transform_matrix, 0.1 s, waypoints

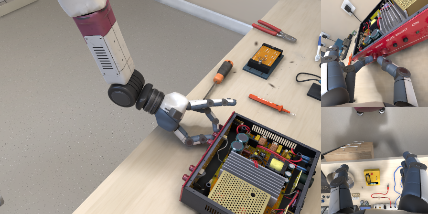R 509 25 151, 0 0 -100, 0 100 0, 126, tips 0 -75 145, 23 74 147, 0 74 147, -23 74 147. L 708 586 43, 88 32 -36, -4 -70 -71, 8, tips 0 15 143, 23 -87 141, 0 -10 145, -23 -84 143. Camera 868 85 630, -37 60 -71, 82 57 5
right matrix: -1.000 0.001 0.000 0.509 0.001 1.000 0.000 0.025 0.000 0.000 -1.000 0.151; gripper: 0.126; thumb: 0.000 -0.075 0.145; index: 0.023 0.074 0.147; middle: 0.000 0.074 0.147; ring: -0.023 0.074 0.147
left matrix: 0.481 -0.039 0.876 0.708 -0.640 -0.699 0.320 0.586 0.600 -0.714 -0.361 0.043; gripper: 0.008; thumb: 0.000 0.015 0.143; index: 0.023 -0.087 0.141; middle: 0.000 -0.010 0.145; ring: -0.023 -0.084 0.143

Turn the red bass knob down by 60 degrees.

right matrix: -1.000 0.001 -0.001 0.509 0.001 1.000 -0.001 0.025 0.001 -0.001 -1.000 0.150
left matrix: 0.410 -0.037 0.911 0.708 -0.596 -0.768 0.237 0.586 0.691 -0.640 -0.337 0.043; gripper: 0.000; thumb: 0.000 -0.007 0.132; index: 0.023 -0.083 0.143; middle: 0.000 0.022 0.124; ring: -0.023 -0.090 0.139
